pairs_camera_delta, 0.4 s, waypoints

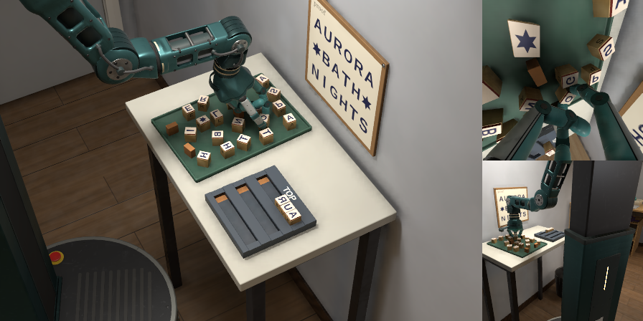R 39 -100 1864, 50 64 58, 84 -21 -49, 32, tips 0 30 106, 20 11 157, -18 10 157. Base. Camera 1357, -2 -67 -74

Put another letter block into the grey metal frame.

position x=+2 y=-8 z=-35 rotation rx=+0.2 ry=+2.6 rz=+3.4 grip=-15 thumb thumb_x=+0 thumb_y=+0 thumb_z=+0 index index_x=-12 index_y=-7 index_z=-4 middle middle_x=+12 middle_y=-7 middle_z=-5 | base forward=+0 left=+0 turn_left=+0.0
